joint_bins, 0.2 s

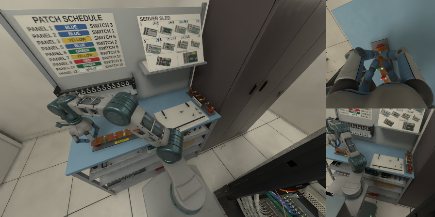R joints -7 -50 37 69 0 75 118, 482 413 97, 0 0 -100, 49 -87 0, 20, tips 0 -19 158, 19 0 157, 0 20 158, -18 0 157. Torso joints 549. Base. Camera 16 134 674, 67 -25 -70, -35 -94 0

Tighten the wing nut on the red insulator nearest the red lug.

139 115 134 118 128 132 38 30 128 128 128 128 128 128 128 128 128 128 128 128 128 128 128 128
